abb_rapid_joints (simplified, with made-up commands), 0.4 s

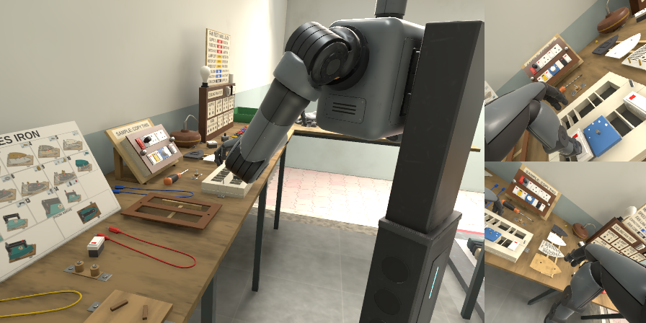R joints 8 40 0 121 45 -84 5, 541 -302 231, -2 0 -100, 94 34 -2, 96, tips 17 -13 122, 29 106 123, 6 107 125, -18 107 121. L joints 26 14 -57 92 -16 -94 90, 544 31 89, 12 7 -99, -86 -49 -14, 72, tips 17 -2 124, 28 -91 125, 6 -91 125, -13 -40 66. Torso joints 761. Base. Camera -320 778 463, 70 -65 -30, -67 -74 6
T_ROB_R: MoveAbsJ [8.4,40.2,-0.3,120.8,45.2,-84.2,4.8], v10, fine, tool0;
T_ROB_R: g_MoveTo 96.0;
T_ROB_R: Set_thumb [16.9,-13.0,121.9];
T_ROB_R: Set_index [29.1,106.1,123.4];
T_ROB_R: Set_middle [5.6,106.9,124.8];
T_ROB_R: Set_ring [-18.0,106.9,121.0];
T_ROB_L: MoveAbsJ [25.6,14.1,-57.4,92.4,-16.4,-94.0,90.0], v10, fine, tool0;
T_ROB_L: g_MoveTo 72.1;
T_ROB_L: Set_thumb [16.6,-2.3,123.9];
T_ROB_L: Set_index [27.6,-90.9,124.9];
T_ROB_L: Set_middle [5.6,-90.8,125.0];
T_ROB_L: Set_ring [-13.1,-40.1,65.9];
Set_torso [760.7];
Set_base [0.0,0.0,0.0];

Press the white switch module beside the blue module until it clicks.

T_ROB_R: MoveAbsJ [8.7,40.2,-0.5,120.4,45.2,-84.1,4.7], v10, fine, tool0;
T_ROB_R: Set_thumb [16.8,-12.7,121.9];
T_ROB_R: Set_index [29.0,106.2,123.8];
T_ROB_R: Set_middle [5.6,106.4,124.7];
T_ROB_R: Set_ring [-18.0,106.8,121.1];
T_ROB_L: MoveAbsJ [25.7,14.1,-58.7,88.4,-18.4,-90.9,92.2], v40, fine, tool0;
T_ROB_L: Set_thumb [16.5,-2.5,123.9];
T_ROB_L: Set_index [27.1,-91.2,124.9];
T_ROB_L: Set_middle [5.6,-91.0,125.0];
T_ROB_L: Set_ring [-13.2,-40.0,66.2];
